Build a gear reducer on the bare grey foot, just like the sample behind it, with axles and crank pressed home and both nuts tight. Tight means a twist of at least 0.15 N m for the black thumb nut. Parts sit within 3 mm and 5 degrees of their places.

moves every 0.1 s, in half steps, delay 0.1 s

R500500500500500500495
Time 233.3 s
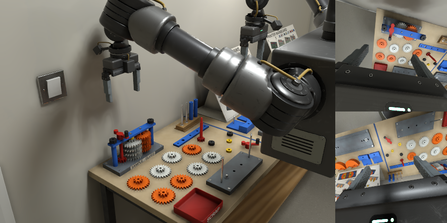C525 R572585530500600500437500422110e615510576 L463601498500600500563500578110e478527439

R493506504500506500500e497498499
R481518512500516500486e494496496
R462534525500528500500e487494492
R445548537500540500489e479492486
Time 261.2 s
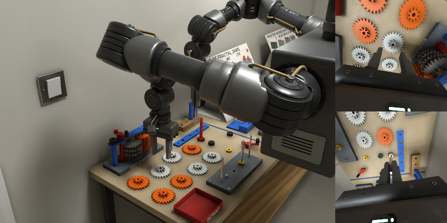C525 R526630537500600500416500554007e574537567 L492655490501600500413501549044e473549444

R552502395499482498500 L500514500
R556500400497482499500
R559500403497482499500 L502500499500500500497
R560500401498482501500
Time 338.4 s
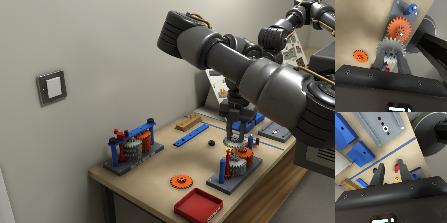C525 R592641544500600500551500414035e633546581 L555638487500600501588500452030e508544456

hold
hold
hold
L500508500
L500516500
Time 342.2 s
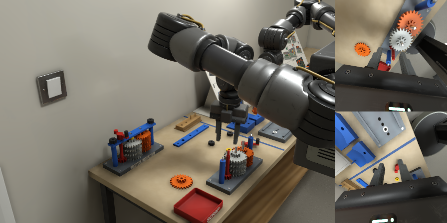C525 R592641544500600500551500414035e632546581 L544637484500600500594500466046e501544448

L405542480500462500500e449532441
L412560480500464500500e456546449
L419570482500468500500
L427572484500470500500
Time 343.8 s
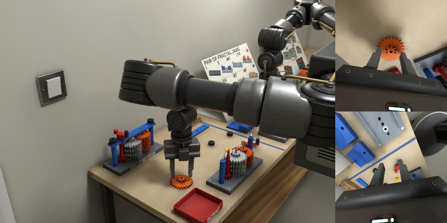C525 R592641544500600500551500414035e632546581 L509666476500600500599500514046e486565429

L502512499
hold
hold
L500500500500500500460
L500500500500500500460
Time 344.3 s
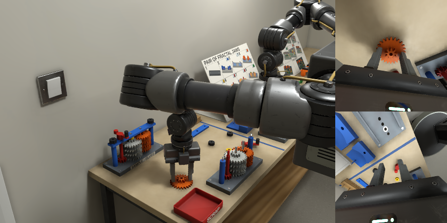C525 R592641544500600500551500414035e632546581 L510668476500600500599500514046e486568429

L500500500500500500460
hold
L500500500500500500469
hold
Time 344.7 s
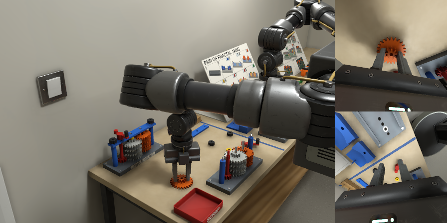C525 R592641544500600500551500414035e632546581 L510668476500600500599500514030e486568429

L500496500
L500480500
L500458500e499466496
L504428501500502500500e498440492
L509406501500504500500e502428493
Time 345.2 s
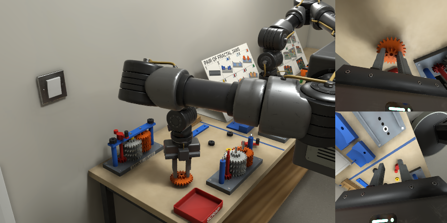C525 R592641544500600500551500414035e632546581 L510663476500600500599500514030e486565429

L528396510500510500500e509424503
L550404518499516498500e521430520
L574418527497526499500
L591434534497530499500
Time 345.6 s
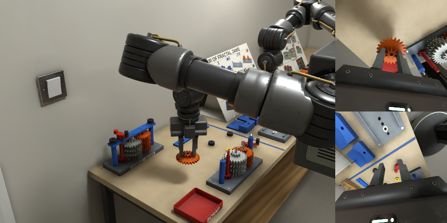C525 R592641544500600500551500414035e632546581 L516644478500600501600500506030e488551430

L600450537500534500500
L605462538500536500500
L608480536500538500500
L612494540500538500500e570490580
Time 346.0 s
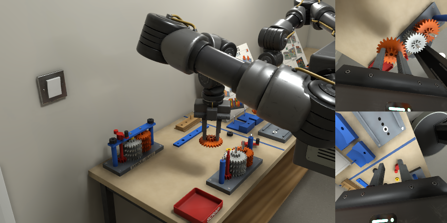C525 R592641544500600500551500414035e632546581 L536634486500600500598500482030e497543442

L609512538499538498500e574502579
L600520537500534500500
L581522530500528500500
L560516523502520499500
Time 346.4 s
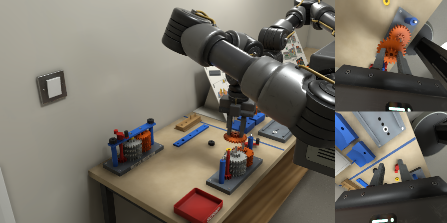C525 R592641544500600500551500414035e632546581 L557636494499600500591500458030e511542458

L533510510501512497500
L514504504
L502500499500502500500
L500500500
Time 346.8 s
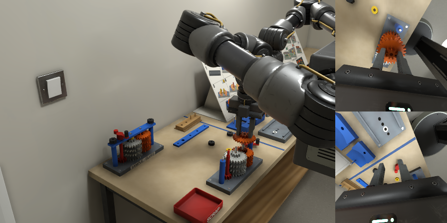C525 R592641544500600500551500414035e632546581 L563638496500600500587500451030e517544464

hold
hold
L497506499500498500500
L496514499
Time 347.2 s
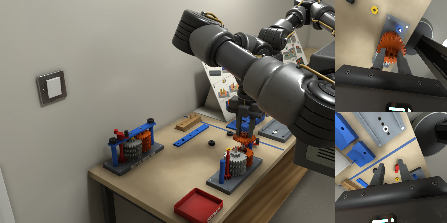C525 R592641544500600500551500414035e632546581 L563638496500600500587500451030e518544464

L497518499
L500516500
L500510500
hold
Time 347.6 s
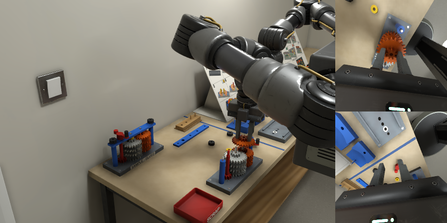C525 R592641544500600500551500414035e632546581 L563641496500600500588500452030e517547465

hold
hold
L500510500
L500522500
L500526500
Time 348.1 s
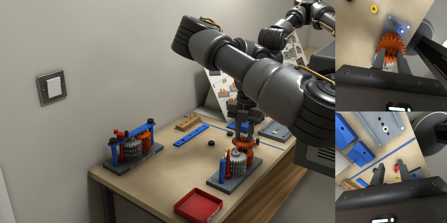C525 R592641544500600500551500414035e632546581 L563643496500600500588500452030e517548465

L500522500
L500518500
L500518500
hold
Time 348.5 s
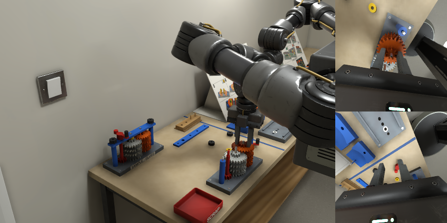C525 R592641544500600500551500414035e632546581 L563647496500600500588500452030e517551466

L500504500
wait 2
R487498492 L500500500500500500514
R469496483 L500498500500500500511
R446498471 L500482500
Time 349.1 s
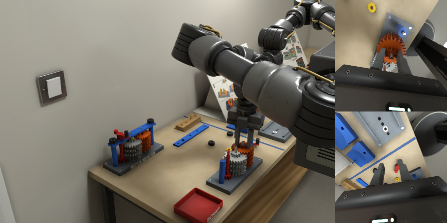C525 R591641543500600500551500414035e632546581 L563648496500600500588500452030e517553466

R429502464 L497460499
R418514455 L487440494e489448480
R418528453 L474430485e477442468
R419546452 L448434470e458442448
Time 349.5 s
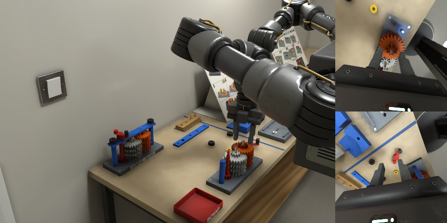C525 R579642537500600500551500414035e617546576 L562642496500600500587500452041e517547464

R423558458 L425442457
R434566465 L408450450
R444566470e441550467 L404450449
R459554478e455538471 L406452449
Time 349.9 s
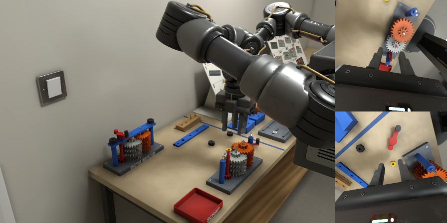C525 R564652528500600500551500414035e600555568 L549629488500600500588500452041e506537451

R470540485 L407450448e453450402
R485522492 L407450448e465442400
R494510496 L406448450e472448402
L408450450
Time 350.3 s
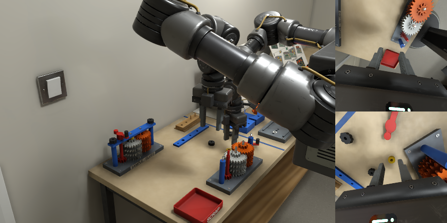C525 R557661524500600500551500414035e593562563 L530620478500600500588500452041e496528431

R500500500 L406450449
L406452449e487466408
L406450449e501458413
L413452452e503466423
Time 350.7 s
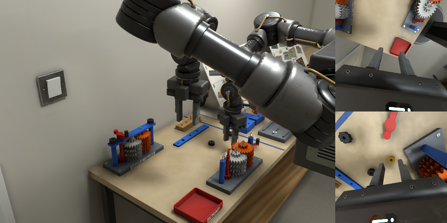C525 R557661524500600500551500414035e593562563 L511610467500600500588500452041e492521411

L419456457e502478434
L436466466
L455478477
L477488488
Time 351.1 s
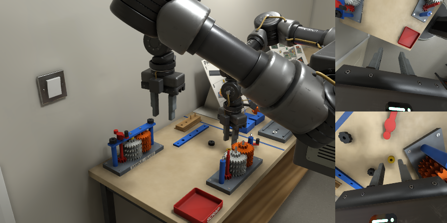C525 R557661524500600500551500414035e593562563 L495601458500600500587500452041e492516398

hold
hold
hold
hold
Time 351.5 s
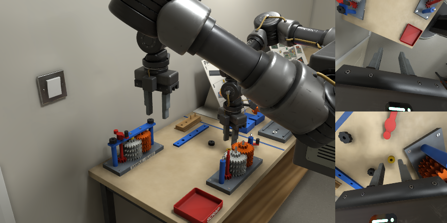C525 R557661524500600500551500414035e593562563 L492599457500600500588500452041e492516396

R498516501
R497532499
R499544498
R500542500
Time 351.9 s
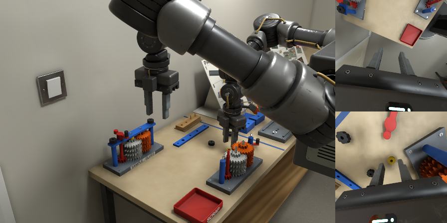C525 R557664524500600500551500414035e592564563 L492600457500600500588500452041e492516396

R501530502
R500514500
hold
hold
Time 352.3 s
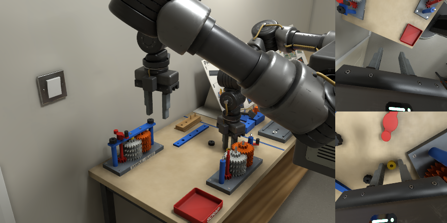C525 R557670524500600500551500414035e592569562 L492600457500600500588500452041e492516396

R500498500500500500465
hold
hold
hold
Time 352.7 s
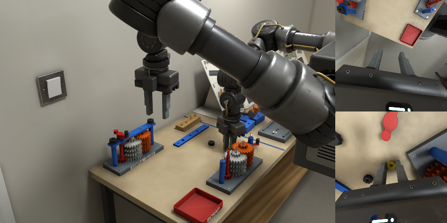C525 R556670524500600500552500414021e592569562 L492600457500600500588500452041e492516396

R502498499
R500484500
R499466498
R499440496500498500500
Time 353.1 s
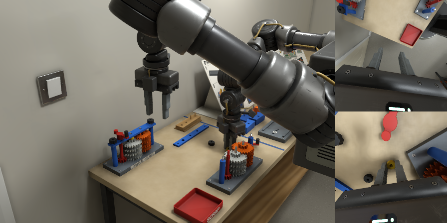C525 R556668524500600500551500414021e592568562 L492600457500600500588500452041e492516396

R503422489e501438497
R498410475500494500500
R499410458500488500500
R497416440499484498500
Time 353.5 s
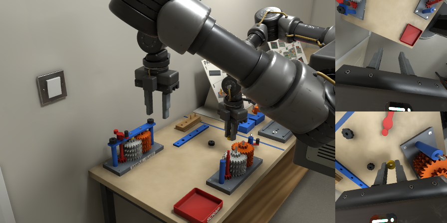C525 R556653521499600500554500416021e592557562 L492599457500600500588500452041e492515396

R497426427499480498500
R495444413499478498500
R497462406500476500500e452464436
R496484404500474500500
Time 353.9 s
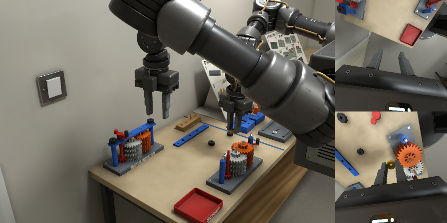C525 R556639505500600500565500424021e587546554 L492600457500600500588500452041e492515396

R496502411500476500500
R497510425500480500500
R498512448500486500500
R499508471
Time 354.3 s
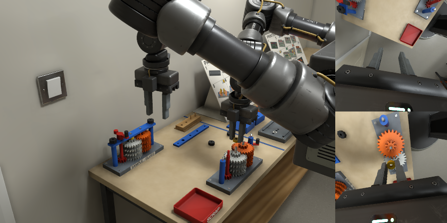C525 R555639489500600501576501435021e577545541 L492600457500600500588500452041e493516396

R500504487498496501500
hold
hold
hold
